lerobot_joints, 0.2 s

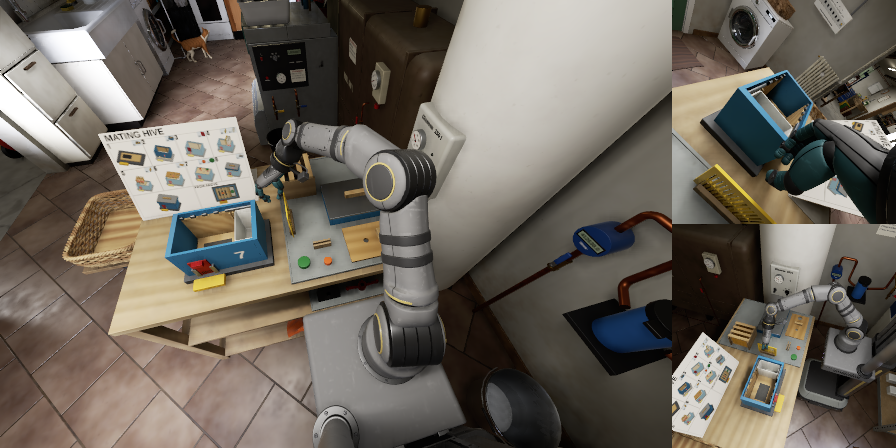R joints 11 38 36 80 16 56 -83, 511 213 171, 4 -1 -100, -1 100 -2, 18, tips 13 24 104, 18 54 105, 4 55 105. Torso joints 533. Base. Camera 10 142 694, 56 -14 -82, -24 -97 0
{"j1.pos": 11.2, "j2.pos": 38.2, "j3.pos": 35.9, "j4.pos": 80.0, "j5.pos": 15.5, "j6.pos": 56.1, "j7.pos": -82.9, "grip.pos": 22, "thumb_x.pos": 13.2, "thumb_y.pos": 24.1, "thumb_z.pos": 104.0, "index_x.pos": 17.6, "index_y.pos": 53.8, "index_z.pos": 105.0, "middle_x.pos": 3.6, "middle_y.pos": 54.7, "middle_z.pos": 104.7, "t1.pos": 532.6, "forward.pos": 0.0, "left.pos": 0.0, "turn_left.pos": 0.0}

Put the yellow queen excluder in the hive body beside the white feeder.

{"j1.pos": 14.2, "j2.pos": 41.0, "j3.pos": 35.2, "j4.pos": 78.8, "j5.pos": 16.3, "j6.pos": 57.5, "j7.pos": -85.3, "grip.pos": 22, "thumb_x.pos": 13.2, "thumb_y.pos": 24.0, "thumb_z.pos": 104.1, "index_x.pos": 17.6, "index_y.pos": 53.9, "index_z.pos": 105.0, "middle_x.pos": 3.5, "middle_y.pos": 54.8, "middle_z.pos": 104.7, "t1.pos": 532.6, "forward.pos": 0.0, "left.pos": 0.0, "turn_left.pos": 0.0}
